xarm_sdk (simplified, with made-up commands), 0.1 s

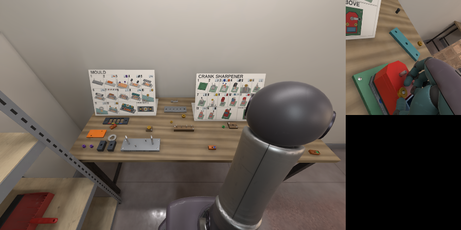R 424 -332 868, -3 -9 -100, 53 -85 6, 12, tips 17 27 106, 18 66 107, 6 43 74, -10 41 66, -22 39 60. Base. Head 0 45. Camera 22 153 1417, 71 0 -71, 0 -100 0
arm.set_servo_cartesian([423.8, -331.6, 868.3, 176.7, 4.4, 31.5])
arm.set_gripper_position(107)
arm.move_thumb(17.3, 27.5, 106.2)
arm.move_index(17.6, 66.0, 107.2)
arm.move_middle(6.2, 43.2, 73.7)
arm.move_ring(-10.0, 40.6, 65.6)
arm.move_little(-21.5, 39.1, 59.5)
base.move(0.0, 0.0, 0.0)
head.move(0.1, 44.8)

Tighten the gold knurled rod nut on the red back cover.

arm.set_servo_cartesian([423.5, -331.3, 868.5, 176.7, 4.2, 31.9])
arm.set_gripper_position(110)
arm.move_thumb(16.7, 26.8, 106.8)
arm.move_index(17.1, 65.7, 107.2)
arm.move_middle(6.2, 43.1, 73.2)
arm.move_ring(-10.1, 40.6, 65.8)
arm.move_little(-21.2, 39.0, 59.0)
base.move(0.0, -0.2, 0.0)
